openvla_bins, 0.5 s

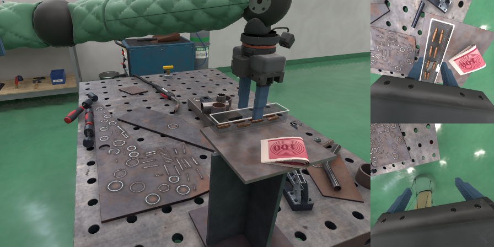R -226 -72 275, 0 88 48, 34 45 -83, 110. L 139 -32 540, 0 88 48, 36 45 -82, 44. Camera 564, 0 -88 -48

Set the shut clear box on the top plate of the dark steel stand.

128 128 128 128 128 128 255 128 135 132 128 128 128 77
